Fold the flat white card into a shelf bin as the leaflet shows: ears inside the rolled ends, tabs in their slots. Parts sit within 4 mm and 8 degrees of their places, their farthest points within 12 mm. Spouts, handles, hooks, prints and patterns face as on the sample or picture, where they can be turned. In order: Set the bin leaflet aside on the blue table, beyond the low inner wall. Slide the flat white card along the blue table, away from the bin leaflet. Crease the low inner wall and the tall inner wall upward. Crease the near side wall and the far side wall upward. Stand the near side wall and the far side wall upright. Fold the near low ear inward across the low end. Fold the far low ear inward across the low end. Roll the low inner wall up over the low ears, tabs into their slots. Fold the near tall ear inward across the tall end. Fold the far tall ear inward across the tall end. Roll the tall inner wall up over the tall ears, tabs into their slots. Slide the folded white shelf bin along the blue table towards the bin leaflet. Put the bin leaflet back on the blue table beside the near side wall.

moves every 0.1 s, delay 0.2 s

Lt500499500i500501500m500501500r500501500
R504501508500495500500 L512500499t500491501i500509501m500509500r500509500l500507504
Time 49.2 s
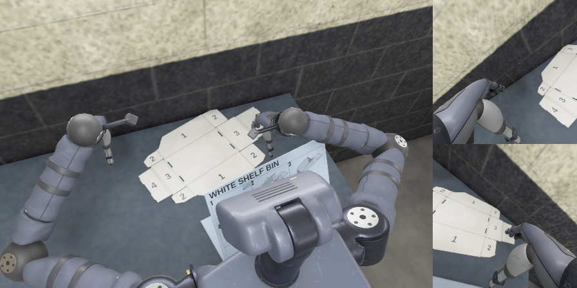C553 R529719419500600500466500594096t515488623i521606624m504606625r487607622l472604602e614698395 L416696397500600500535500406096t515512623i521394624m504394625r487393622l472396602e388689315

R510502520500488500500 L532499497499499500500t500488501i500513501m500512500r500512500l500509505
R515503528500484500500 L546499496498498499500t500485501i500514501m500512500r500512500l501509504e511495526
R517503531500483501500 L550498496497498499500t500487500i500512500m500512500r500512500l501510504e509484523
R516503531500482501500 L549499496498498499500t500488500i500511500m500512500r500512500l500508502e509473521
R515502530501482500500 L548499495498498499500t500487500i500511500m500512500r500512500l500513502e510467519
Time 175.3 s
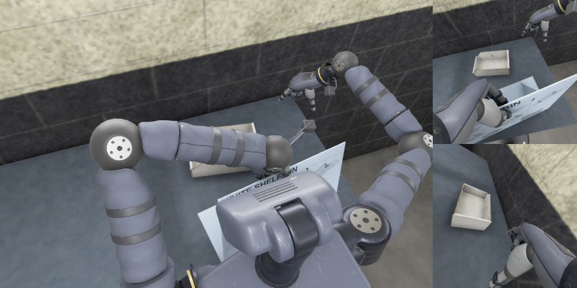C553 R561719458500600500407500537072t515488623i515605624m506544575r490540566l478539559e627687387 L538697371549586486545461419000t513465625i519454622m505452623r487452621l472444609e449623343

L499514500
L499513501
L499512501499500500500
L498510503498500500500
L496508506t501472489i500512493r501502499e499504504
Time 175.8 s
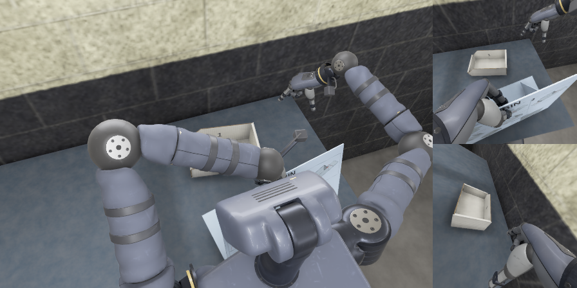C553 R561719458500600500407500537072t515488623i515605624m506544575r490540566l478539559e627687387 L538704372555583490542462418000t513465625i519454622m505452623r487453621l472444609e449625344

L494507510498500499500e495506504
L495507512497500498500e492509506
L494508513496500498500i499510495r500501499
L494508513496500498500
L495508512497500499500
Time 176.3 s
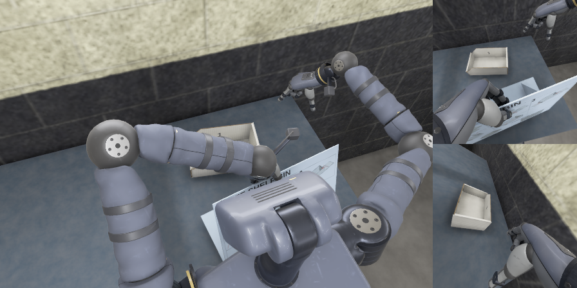C553 R561718458500600500407500537072t515488623i515605624m506544575r490540566l478539559e627687387 L535708376557581486542457420000t513466625i521455622m505453623r488453621l472444609e445629347

L495508510497500499500i501513493r500501500
L496508508497500499500
L496507507498500499500
L497506505498500499500
L499505503
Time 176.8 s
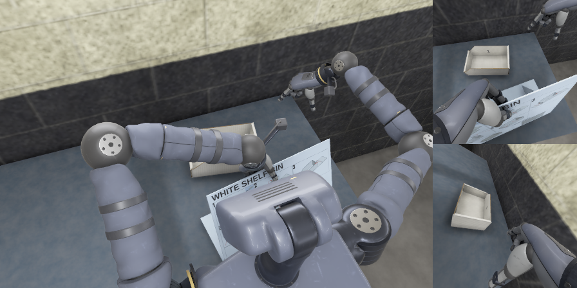C553 R561719458500600500407500537072t515488623i515605624m506544575r490540566l478539559e627687387 L532711382559579482540452422000t513466625i520454622m505453623r488452621l472444609e440635350

L500505502
L500504501
hold
hold
hold
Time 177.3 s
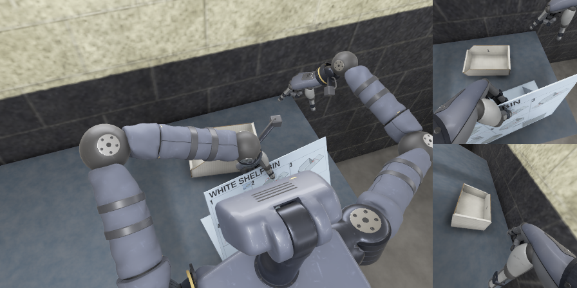C553 R561719458500600500407500537072t515488623i515605624m506544575r490540566l478539559e627687387 L531712384560578481540450423000t513466625i520454622m505453623r488452621l472444609e439636351

L500499500500500500500
hold
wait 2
L500499500500500500500
hold
hold
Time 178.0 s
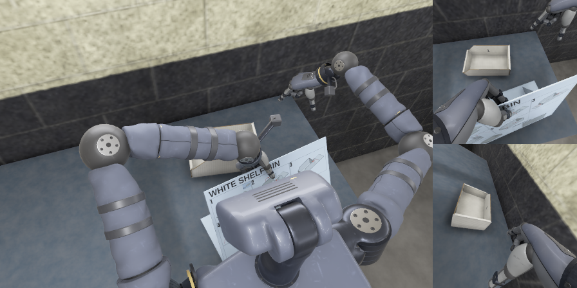C553 R561719458500600500407500537072t515488623i515605624m506544575r490540566l478539559e627687387 L531712385560578481540450423000t513465625i520454622m505452623r488452621l472444609e439636351

hold
L499501499t500480493i500510495m500503498
Lt500494499i500503499m500501500r500501500
Lt500501500i500499500m500499500r500499500l500499500
L500500499t500502500i501498500m500498500r500497500l500497500
Lt500503499i501496500m500496500r500496500l500496500
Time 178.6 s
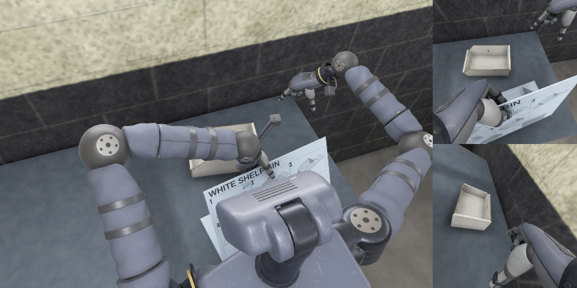C553 R561719458500600500407500537072t515488623i515605624m506544575r490540566l478539559e627687387 L530712385560578481540450423000t513467625i519453623m505452624r487452622l472443609e439636351

Lt500503499i501495500m500494500r500494500l500495500
Lt501509499i501482502m500485501r500482500l499488500
Lt502516500i501479503m500481502r500478501l500484501
Lt502521500i500476503m499473502r500477501l500477501
Lt501524500i500471501m499472501r500477501l500477498
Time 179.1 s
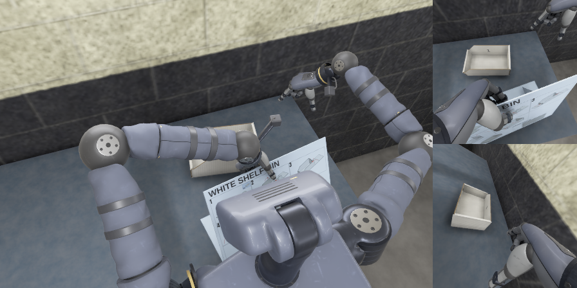C553 R561719458500600500407500537072t515488623i515605624m506544575r490540566l478539559e627687387 L530712384560578481540450423026t514477624i520436624m505436625r487434622l471430609e439636351

L500500500t500525499i500470500m499471500r500473500l500480495
Lt500520499i501475498m500476500r500478499l502487495
Lt500512498m500485499r500486499l501491496
Lr500491499l500494497
Ll499495498
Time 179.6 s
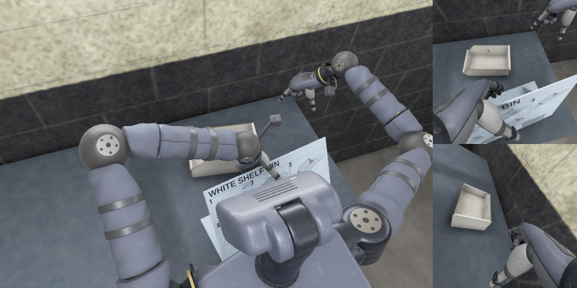C553 R561719458500600500407500537072t515488623i515605624m506544575r490540566l478539559e627687387 L530712384560578481540450423096t515511623i521396625m504396626r487398622l473401605e439636351

hold
hold
hold
Ll500498499
hold
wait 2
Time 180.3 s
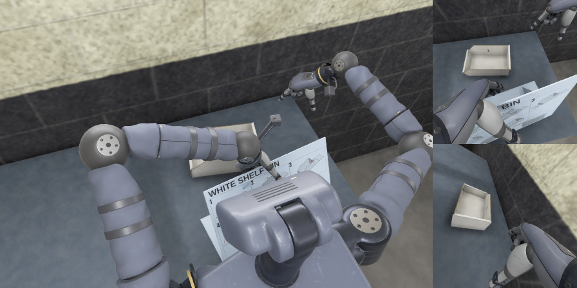C553 R561719458500600500407500537072t515488623i515605624m506544575r490540566l478539559e627687387 L530712384560578481540450423096t515512623i521395624m504394625r487393622l472396603e439636351

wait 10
L500498501
L498492503500501500500
L497485506
L494479510
L492473513
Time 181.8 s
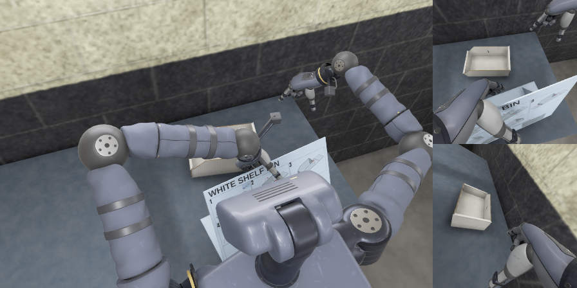C553 R561719458500600500407500537072t515488623i515605624m506544575r490540566l478539559e627687387 L530709386560578480540450423096t515512623i521395624m504394625r487393622l472395602e438636350

L491470514
L489470514500501502500
L478471514502504507500
L466473513504507511500e490490487
L458479510504508513500e487490484
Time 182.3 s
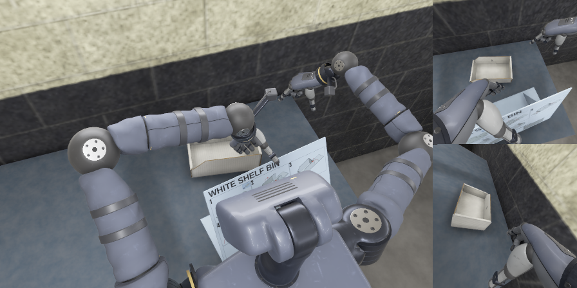C553 R561719458500600500407500537072t515488623i515605624m506544575r490540566l478539559e627687387 L523694393556580479540452422096t515512623i521395624m504394625r487393622l472395602e434635347

L454486508504507513500
L452493507504506512500
L451498506505505512500
L451500505505505511500e478499482
L451500504505505511500
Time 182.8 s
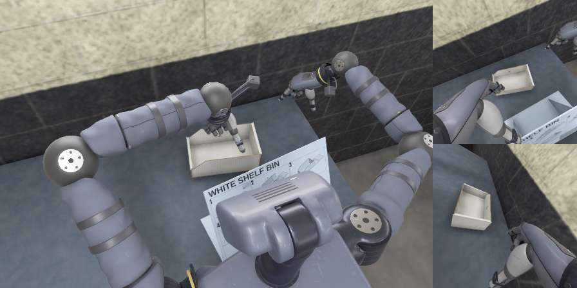C553 R561719458500600500407500537072t515488623i515605624m506544575r490540566l478539559e627687387 L498688397534592481539468414096t515512623i521395624m504394625r487393622l472395602e424632339

L451501503505505510500
L451502502505504509500
L451502501504503509500e477506479
L451503500504503508500e478506477
L451504499503503508500e478508477
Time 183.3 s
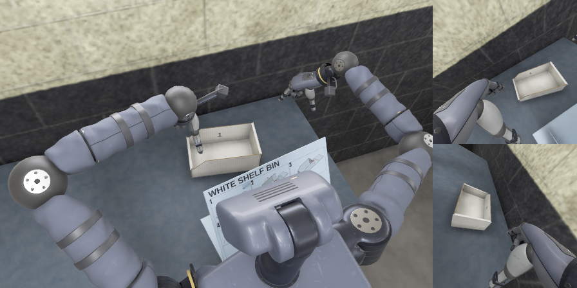C553 R561719458500600500407500537072t515488623i515605624m506544575r490540566l478539559e627687387 L471688399516598487536482409096t515512623i521395624m504394625r487393622l472395602e412635328

L451504498503502507500e478511477
L451505497503502506500e478513476
L455506497502501505500e481513478
L472504498
hold
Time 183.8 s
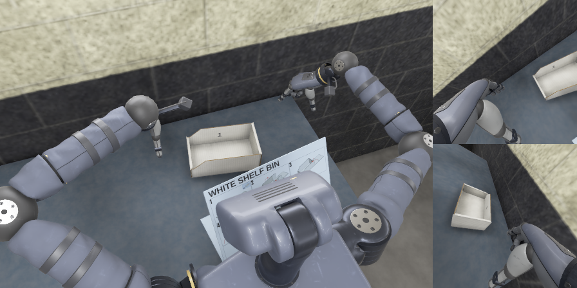C553 R561718458500600500407500537072t515488623i515605624m506544575r490540566l478539559e627687387 L445691398504600492534491406096t515512623i521395624m504394625r487393622l472395602e400641316

hold
hold
hold
hold
hold
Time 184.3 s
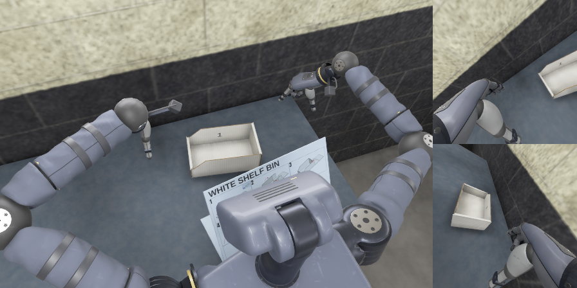C553 R561719458500600500407500537072t515488623i515605624m506544575r490540566l478539559e627687387 L443692398503600492534491406096t515512623i521395624m504394625r487393622l472395602e399641315

hold
hold
hold
hold
hold
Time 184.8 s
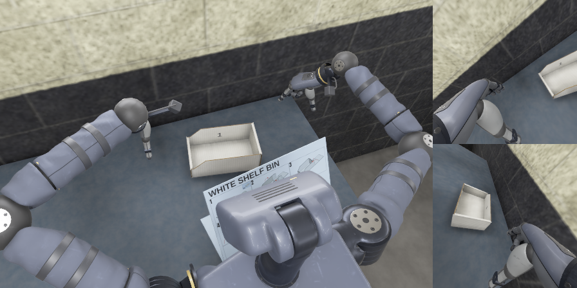C553 R561719458500600500407500537072t515488623i515605624m506544575r490540566l478539559e627687387 L443692398503600492534491406096t515512623i521395624m504394625r487393622l472395602e399641315

hold
hold
hold
hold
hold
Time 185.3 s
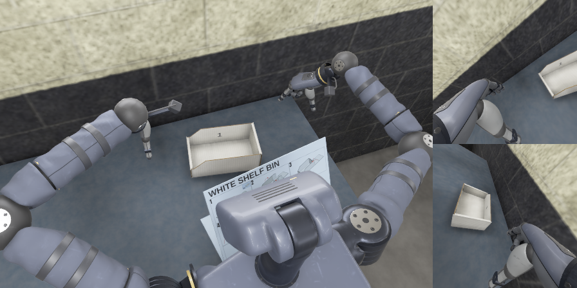C553 R561719458500600500407500537072t515488623i515605624m506544575r490540566l478539559e627687387 L443692398503600492534491406096t515512623i521395624m504394625r487393622l472395602e399641315

hold
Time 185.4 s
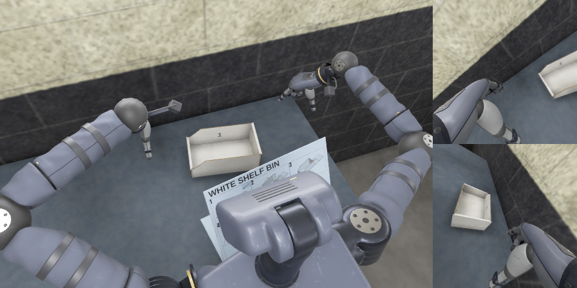C553 R561719458500600500407500537072t515488623i515605624m506544575r490540566l478539559e627687387 L443692398503600492534491406096t515512623i521395624m504394625r487393622l472395602e399641315

hold
hold
hold
hold
hold
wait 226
done
